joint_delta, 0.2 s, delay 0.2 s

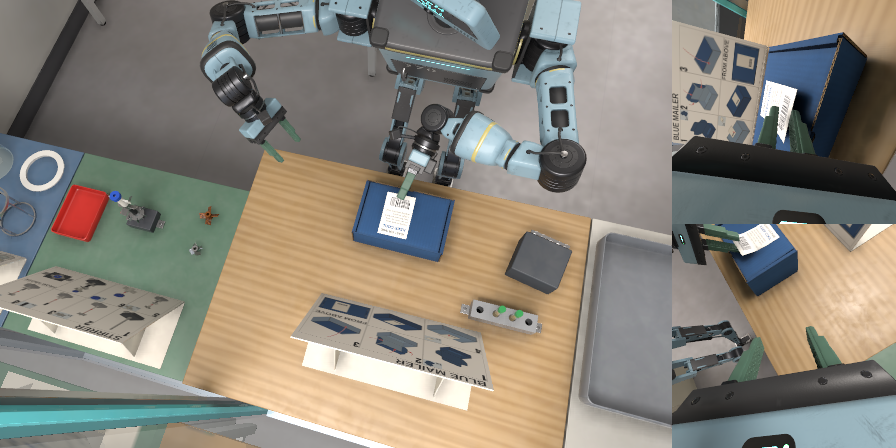R joints 104 76 -55 110 -64 80 -35, 469 -314 187, 20 58 -79, 94 -33 0, 60. L joints 122 18 -101 130 -151 92 20, 480 -5 100, 83 -20 -53, -54 -1 -84, 16. Torso joints 394. Base. Camera 1000 63 1337, -30 -16 -94, -29 95 -7

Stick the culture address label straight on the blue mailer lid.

L501488510534511542518500 B500500500
